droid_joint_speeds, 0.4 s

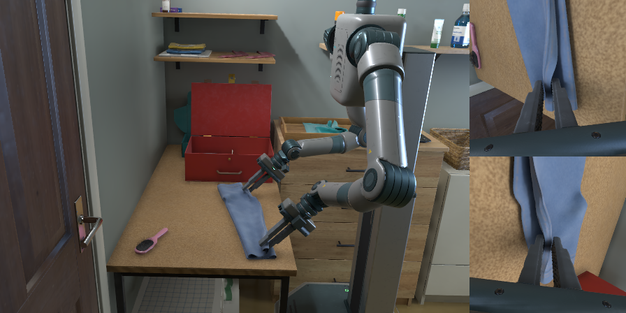R joints -24 4 -17 112 -16 -44 -72, 424 -146 813, 71 5 -71, 70 6 71, 14. L joints 5 52 -77 117 -32 -67 10, 369 289 812, 70 6 -71, -71 -5 -70, 15. Torso joints 929. Base. Camera 469 1475 1548, 1 -94 -34, -100 -1 2

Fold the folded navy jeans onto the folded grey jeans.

[-0.03, -0.01, 0.00, 0.05, -0.01, -0.02, -0.02, 0.77, -0.01, 0.01, 0.00, 0.04, 0.00, -0.02, -0.01, 0.77, -0.001, 0.000, 0.000, 0.000]
